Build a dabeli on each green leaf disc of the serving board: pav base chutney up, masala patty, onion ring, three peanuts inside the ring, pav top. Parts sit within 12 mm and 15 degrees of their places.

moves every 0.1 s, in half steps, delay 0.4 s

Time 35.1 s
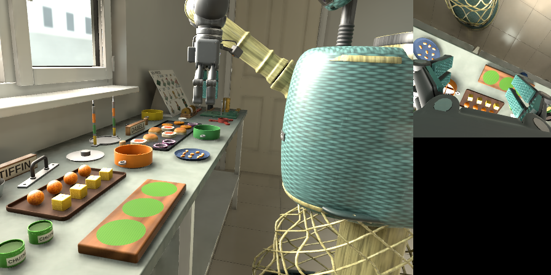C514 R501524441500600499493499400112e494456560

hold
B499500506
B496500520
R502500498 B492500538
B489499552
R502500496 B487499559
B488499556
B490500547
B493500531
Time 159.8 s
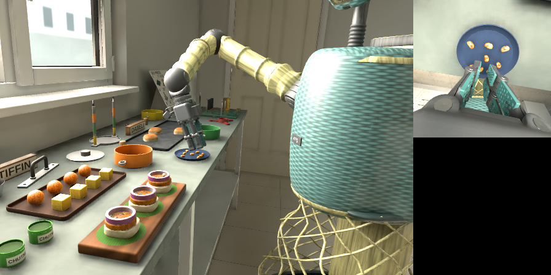C514 R495570505534593488535500594017e508477620

R498524502
R500520500
R502514500
hold
R500502500
R500502500500500500490
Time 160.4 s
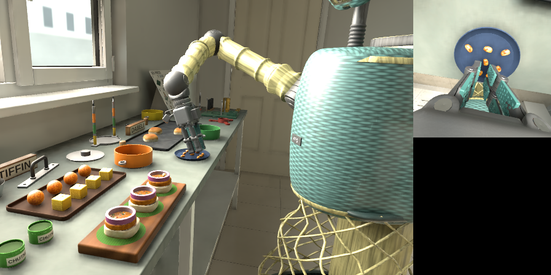C514 R494574505534593488534500594017e507478620

hold
hold
hold
hold
R500502500500500500497
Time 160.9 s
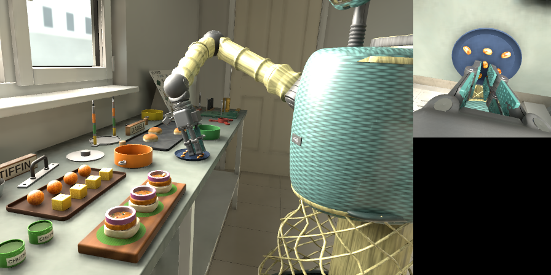C514 R495575505534593488534500594017e506478620

hold
hold
R500490498
R500478498e504498503
R498470489500498500500
R496470479498496500500
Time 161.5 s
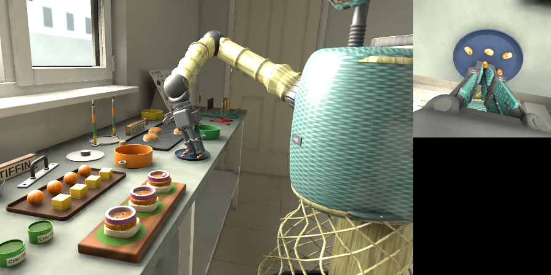C514 R495575505533593487534500594009e507479620

R492472458498494502500
R488474438496494501500
R484476417496492501500
R483480405496492501500
R482482398494492501500
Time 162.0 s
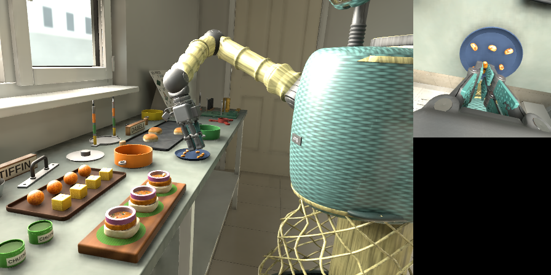C514 R494570503534593487533501594009e506477619

R482482400494492501500e456494417
R481484402493494503500e460498418
R482486400493494503500
R482486398494492501500
R482490400494492501500
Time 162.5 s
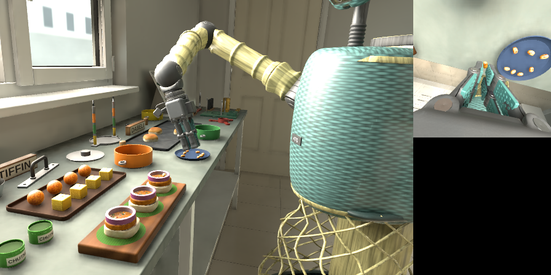C514 R490564481534593486526505596009e496471599

R480492400493494503500
R480492400494494501500
R482494400494492501500
R481498402493492503500
R483498413493492503500
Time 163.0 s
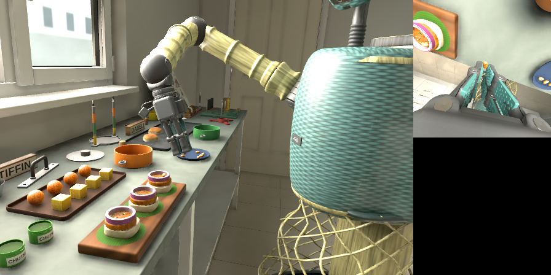C514 R484560452534593484518510598009e484470570

R486498428494494501500
R490500451494496501500
R493500472496496501500
R498500489
R498500498498500500500
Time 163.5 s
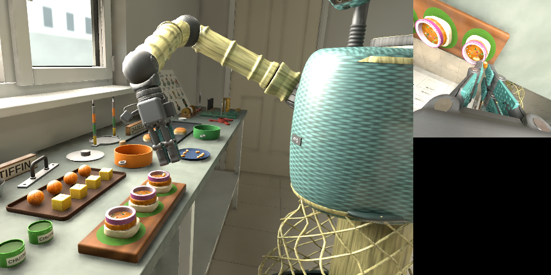C514 R479558428534592483511514598009e479473551

hold
hold
hold
hold
R502506500
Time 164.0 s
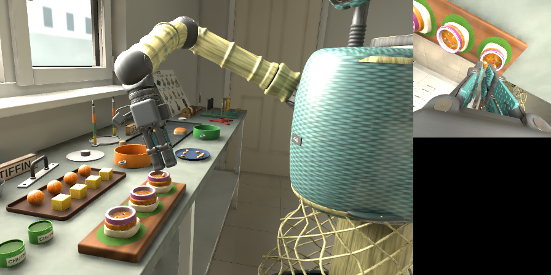C514 R478558421535592481508517598009e478475546

R504512501
R504514501
R502512500
R500508500
R500502500500500500505
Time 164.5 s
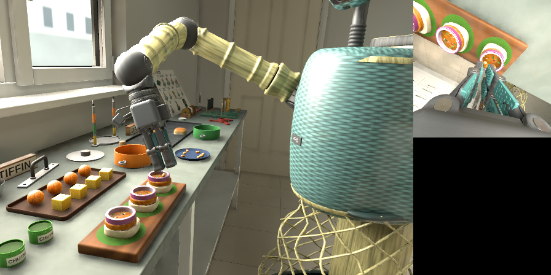C514 R478559421535592481508517598009e477475546

R500500500
hold
hold
hold
hold
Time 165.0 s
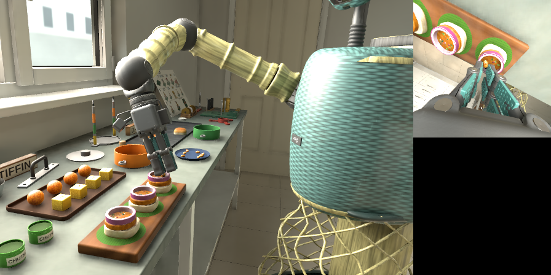C514 R478561421535592481509517598014e477476546

hold
R500492500
R500486500
R502484509502496500500
R503488523502492500500
R505492544504488501500
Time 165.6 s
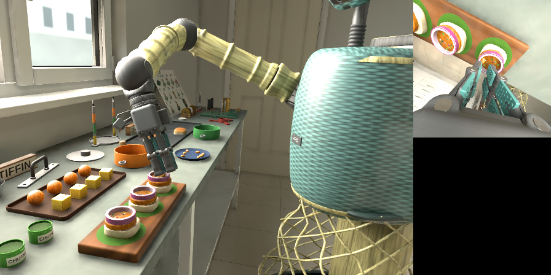C514 R478561421535592481508517598014e477476546

R507494567506486499500
R509498586506486499500
R512504600506484499500
R512510609506482499500
R512514609506484499500e514510580
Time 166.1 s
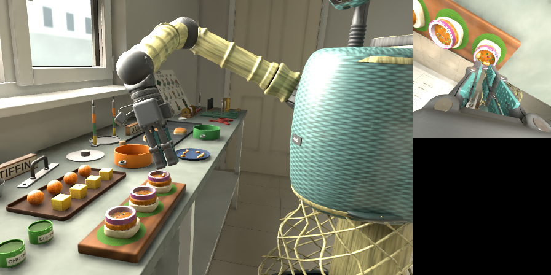C514 R479558426535592484503516599014e478475549

R513520607508484502500e516512581
R511522606508484502500e519510577
R511522606506482499500
R512522609506482499500
R512522609508484502500
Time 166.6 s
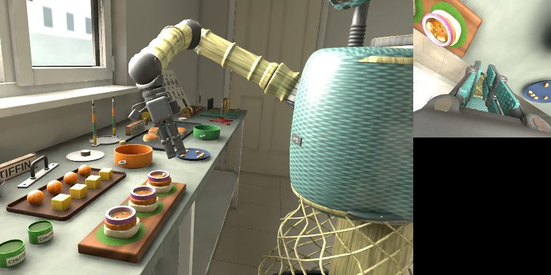C514 R482561456537593495488510599014e482476574

R511520606508484502500
R509518594508484502500
R509516577508484502500
R505510554506486501500e515510534
R504504531504490501500
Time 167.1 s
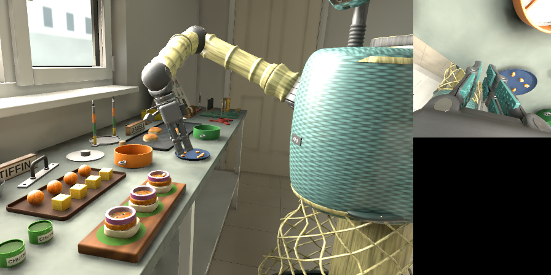C514 R485566482536593504474506596014e488478591

R501502515
R500500502502498500500
hold
hold
R500500500
